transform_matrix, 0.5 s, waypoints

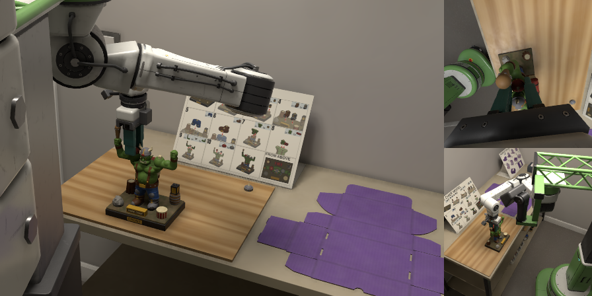R 630 -62 1035, 0 -1 -100, 94 -35 0, 28. Base. Camera -626 -253 1651, 90 -3 -43, 0 -100 7
matrix: 0.353 0.936 -0.004 0.630 0.936 -0.353 -0.006 -0.062 -0.007 -0.002 -1.000 1.035; gripper: 0.028
base: 0.000 0.000 0.000

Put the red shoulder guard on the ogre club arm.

matrix: 0.353 0.936 -0.005 0.630 0.936 -0.353 -0.006 -0.062 -0.007 -0.002 -1.000 1.034; gripper: 0.046
